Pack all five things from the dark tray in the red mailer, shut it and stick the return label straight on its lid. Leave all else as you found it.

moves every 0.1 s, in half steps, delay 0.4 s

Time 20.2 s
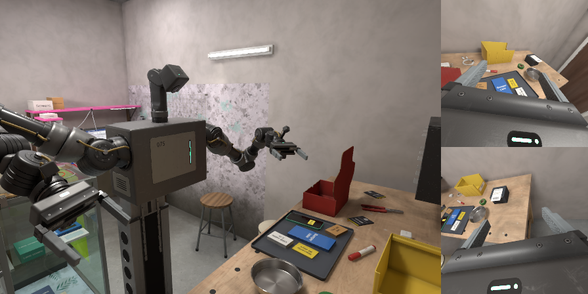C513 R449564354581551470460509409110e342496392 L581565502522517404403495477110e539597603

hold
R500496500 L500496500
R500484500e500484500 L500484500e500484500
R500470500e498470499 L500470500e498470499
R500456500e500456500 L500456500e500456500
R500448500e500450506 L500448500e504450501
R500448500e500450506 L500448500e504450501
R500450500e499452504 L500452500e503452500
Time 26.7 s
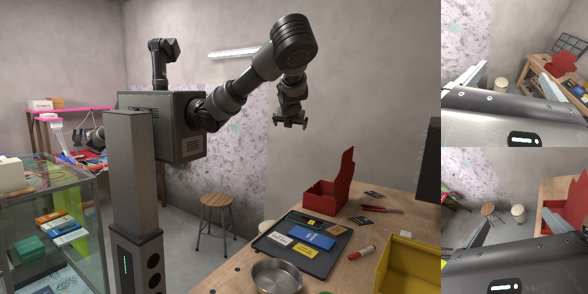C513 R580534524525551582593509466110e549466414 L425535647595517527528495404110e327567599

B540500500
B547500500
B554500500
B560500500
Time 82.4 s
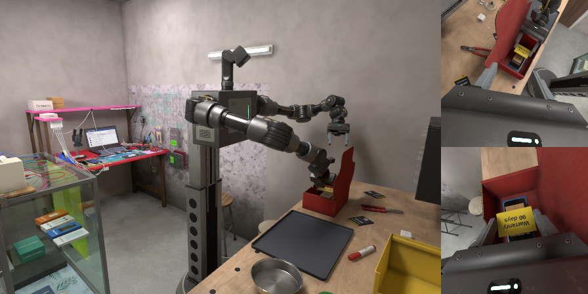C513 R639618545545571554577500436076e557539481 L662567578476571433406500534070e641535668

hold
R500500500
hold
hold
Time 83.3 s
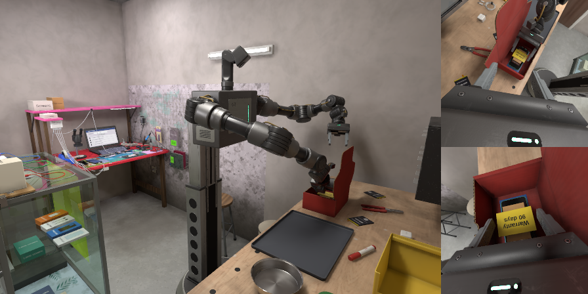C513 R639622545545571554577500436088e557542483 L662567577476571433406500534070e641535668

R445426435500498500490 L490444410500516500500e528430418
R440432432500498500480 L490446410500516500500e521426415
R438436431 L490452410500516500500e516422414
R437440430502498501490 L490460410500514500500e505424409
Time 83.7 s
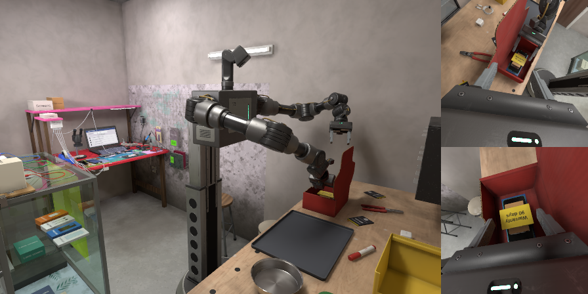C513 R635614540546571553576499435085e554536475 L661563570472571435408500539070e645530661

R436438427 L491472403500514497500e498430401
R438440425500500503490 L491490400500514497500e492448393
R443442422 L491512403500514500500
R456448420500500500495 L493534407500514500500
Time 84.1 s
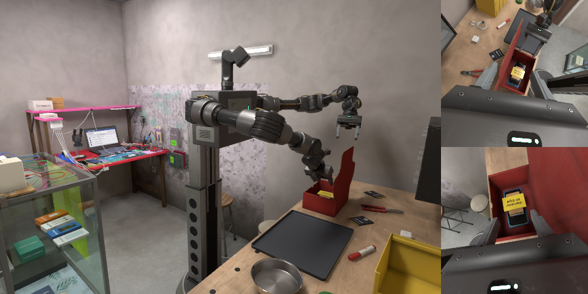C513 R622598524547571553576499435058e538521455 L659551548464570439414499551070e650511638

R498468419 L494556415500510500500
R544492424502498501500 L496568428498508499500
R564512447 L499566449
R561516468 L502554467500502500500
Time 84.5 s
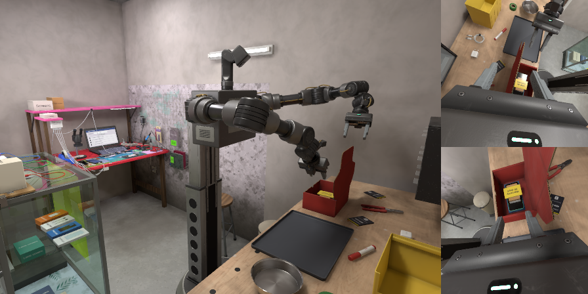C513 R611587510546571553576499435045e526513447 L658549530458571443419499559070e648503621

R536512486 L500530484
hold
L496498499
hold
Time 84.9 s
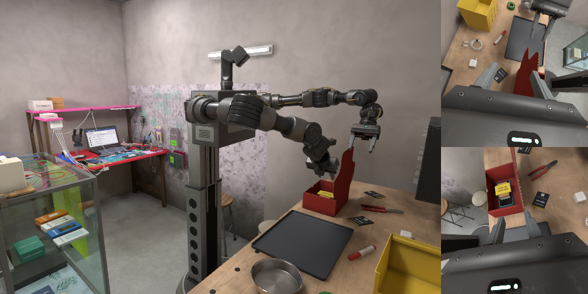C513 R616583495546570554577500436040e525512446 L657562515455571446423500564070e644507600

L500500500
hold
R503500503 L503502503
R502498504 L502500504
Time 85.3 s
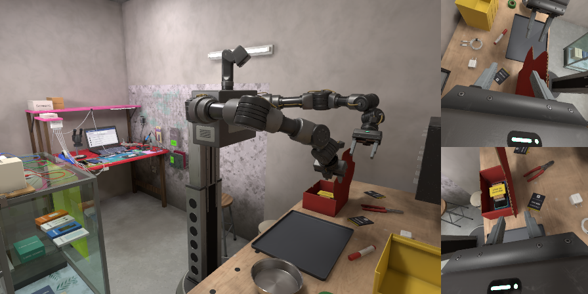C513 R620585493546571554577500436040e528513448 L657565513455571446423500564070e643509597

R502498504 L500500503
hold
hold
hold
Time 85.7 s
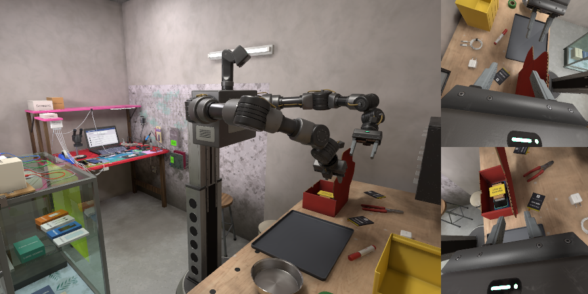C513 R621585493546571554576500436040e529513448 L657566513455571446423499564070e643509597

R510518513
R520536525
R527544533
R525538529
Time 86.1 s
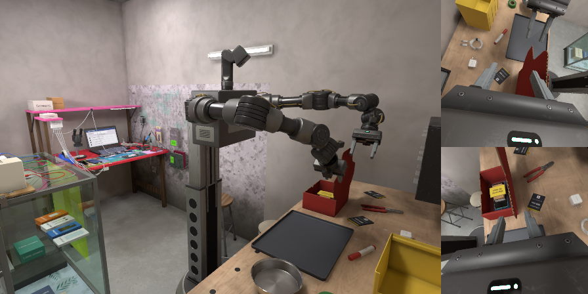C513 R621585493546571554576500436040e529513449 L657566513455571446423500564070e643509597

R516524519
hold
hold
R497498500500500500460
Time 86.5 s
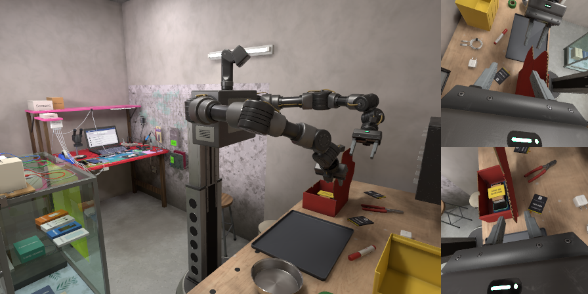C513 R625592499545571554577500436040e535519453 L657566513455571446423499564070e643509597

hold
hold
hold
hold
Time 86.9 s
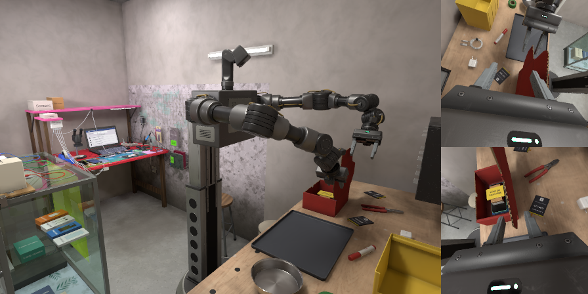C513 R627594500546571554576500436040e536519453 L657566513455571446423499564070e643509597

hold
hold
L500500500
hold
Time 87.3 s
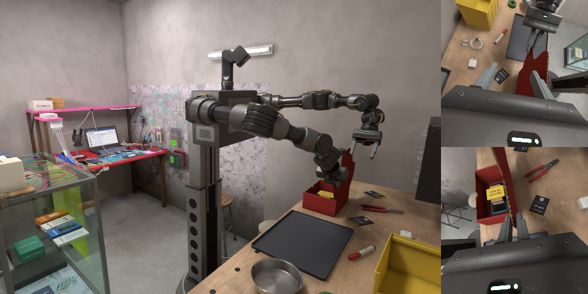C513 R627594500545571554577500436002e536519453 L658566513455571446423499564070e643509597

hold
L498500499
hold
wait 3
R498500499
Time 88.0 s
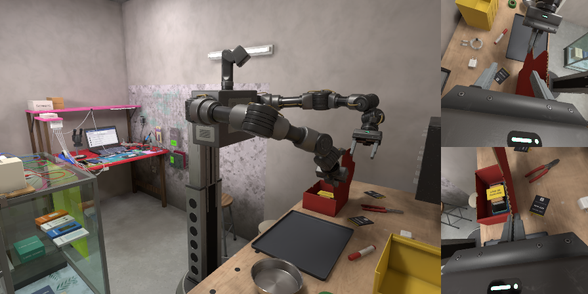C513 R627594500545571554577500436002e536519454 L657566513455571446423499564070e643509597

R495498496
R497498497 L502498501
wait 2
L499500502
L495500503
L481502516500502500500
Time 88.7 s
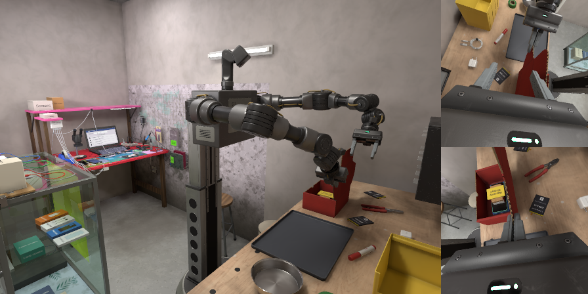C513 R626594500545571554576500436002e535519453 L658566513455571446423499564070e643509597

L463504531
L451514545
L446530551
L454554545
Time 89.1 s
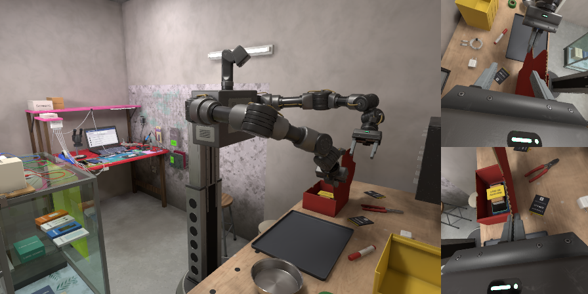C513 R626594500545571554576500436002e536519453 L657566513455571446423499564070e643509597

L468574531500502500500
L487578512
L502568501
L505542497
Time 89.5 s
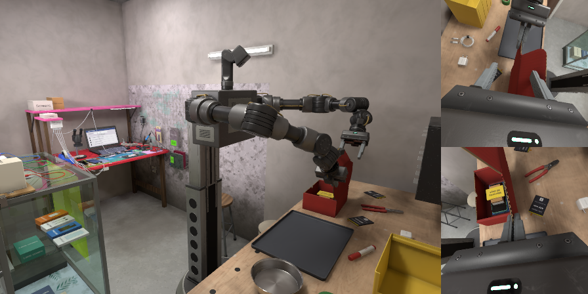C513 R626593500546571553577498436002e536519453 L646571523455571446423500564070e649518617

L503518497
hold
R497498500 L498504499501500498460
L500504497500500500460
